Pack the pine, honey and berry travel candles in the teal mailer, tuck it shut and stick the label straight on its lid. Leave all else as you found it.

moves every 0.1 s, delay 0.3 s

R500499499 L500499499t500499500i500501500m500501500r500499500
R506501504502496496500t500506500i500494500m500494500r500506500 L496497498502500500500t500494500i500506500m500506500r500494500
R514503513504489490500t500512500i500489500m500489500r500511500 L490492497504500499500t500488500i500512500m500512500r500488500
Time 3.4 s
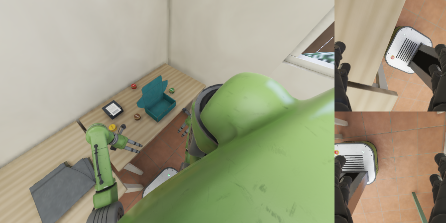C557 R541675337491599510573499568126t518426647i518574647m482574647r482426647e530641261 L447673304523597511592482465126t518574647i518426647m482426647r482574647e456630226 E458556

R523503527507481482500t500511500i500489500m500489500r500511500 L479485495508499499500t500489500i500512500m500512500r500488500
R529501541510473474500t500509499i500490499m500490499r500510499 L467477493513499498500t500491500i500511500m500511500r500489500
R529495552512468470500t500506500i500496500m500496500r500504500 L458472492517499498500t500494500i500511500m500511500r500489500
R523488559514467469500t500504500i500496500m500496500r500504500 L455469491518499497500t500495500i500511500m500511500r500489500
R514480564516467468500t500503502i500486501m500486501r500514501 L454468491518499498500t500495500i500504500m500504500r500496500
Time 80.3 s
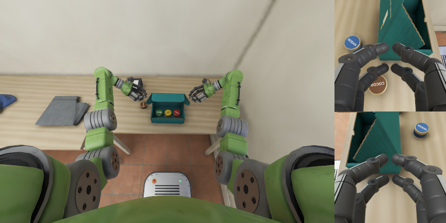C557 R546645377423564501500500600004t519490647i518510647m482510647r482490647e572610302 L464645378576564497496500400004t519510647i518490647m482490646r482509646e438603305 E500556

hold
hold
hold
R500499498
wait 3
R498499497 L502499497
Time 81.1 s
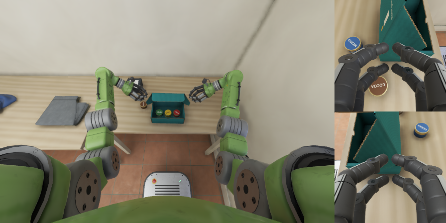C557 R546645377423564500500500600004t519490647i518510647m482510647r482490647e572610302 L465645378576565497496500400004t519510647i518490647m482490646r482510646e438603306 E500556

R495499496500499500500 L505500496
R492500494 L508500494
R490500493500501500500 L510500492
R488501492500505500500 L511501491500496500500
R488500491500509500500 L511501491500491500500
R489501490500512500500 L511501490500487499500
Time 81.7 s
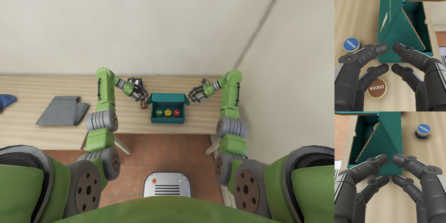C557 R545645376423564500500500600004t519490647i518510647m482510647r482490647e571611301 L466646378576565497496500400004t519510647i518490647m482490646r482510646e439604304 E500556

R489502489500514500500 L510502488500486499500
R491505487500512500500t500497501 L508504486501488500500
R493508485500510501500 L506508485500491500500t500503501
R496512485500506501500t500496502 L504511484500494500500e505517479
R498514485500503500500t500495502 L502514485t500505502e504515482
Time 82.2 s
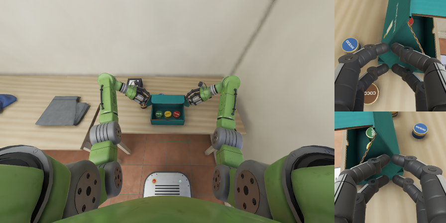C557 R540646372425565512516500599001t519493646i518510647m482510647r482490647e567619291 L472646374576564509512500401002t518508646i518490647m482490646r482510646e444612293 E500556

R499515486 L500516486500499500500e503512486
R499515486t500495501 L500515487t500505502e502509488
R499516487 L500516487
R499516489500500500500 L500515488
R499514491 L500513491
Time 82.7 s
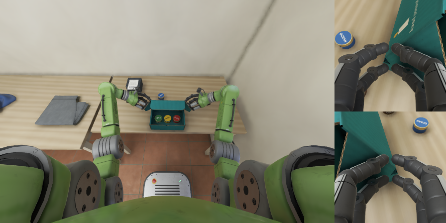C557 R538651366426564520526500597003t519491646i518510647m482510647r482490647e564625280 L473651367574565517522500402003t518509646i518490647m482490646r482510646e446618282 E500556

R500510494 L500510493
R500505496 L500506496
Rt499499501
Rt499500501 Lt500501501
hold
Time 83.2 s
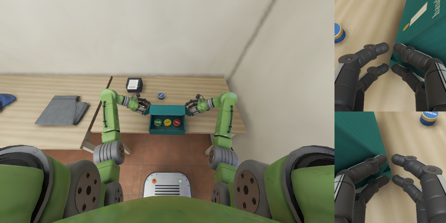C557 R538657361426564520526500597006t519488647i518510647m482510647r482490647e563628275 L473657363575564517522500402005t518511647i518490647m482490646r482510646e447622278 E500556

R501500499 L499499499
R506501501 L494500501t500500499
R512503502t501500500 L488503502500500499500
R518509497500498502500t501501499 L481509498501502498500t500499499
R521516490501495504500 L478517490501504496500t500499500
R519522481501493505500 L479522481501506495500t500499500
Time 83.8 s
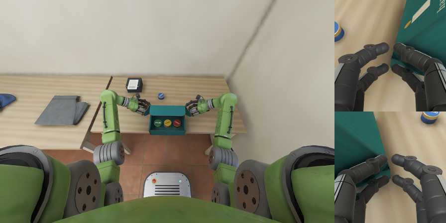C557 R539658361426564520526500597006t518489647i518510647m482510647r482490647e563629275 L472658362575565517522500402006t518512648i518490647m482490646r482510646e447622278 E500556

R514525473501493505500 L483525472501506495500
R506522466501495504500 L490522465501504496500
R499518463501497502500 L499518462500502498500
R493513466 L506513465
R488510472 L510510472500501500500
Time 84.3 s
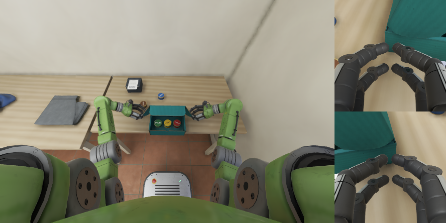C557 R547667354421559514518500598004t519490647i518510647m482510647r482490647e567630274 L463667356580559512515500401004t518510647i518490647m482490646r482510646e443624277 E500556

R485506484 L514506484
R484502495 L516502494
R487499500 L513499499
R491498500 L509498500
R495497500 L505498500
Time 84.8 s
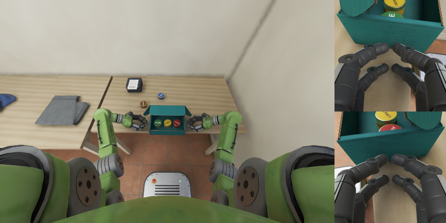C557 R544674340419557513515499599005t519490647i518510647m482510647r482490647e562634263 L466674342581558511513501401004t518510647i518490647m482490646r482510646e447628266 E500556

R497497503t500499501 L504498502
R498498510 L504498509
R499499517t501496502 L504499516t501504502
R500500522t502495503 L504500522
R500500524t502494503 L505500524t502505503
